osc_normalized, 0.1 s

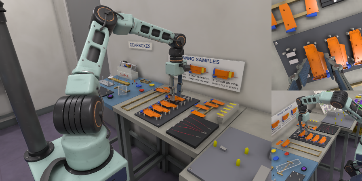R 569 72 42, 0 0 -100, -100 5 0, 42. Base. Camera -116 -423 423, 59 71 -38, 75 -66 -7

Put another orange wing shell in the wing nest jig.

[0.000, 0.002, -0.020, 0.000, 0.000, 0.000, 0.42, 0.000, 0.000, 0.000]
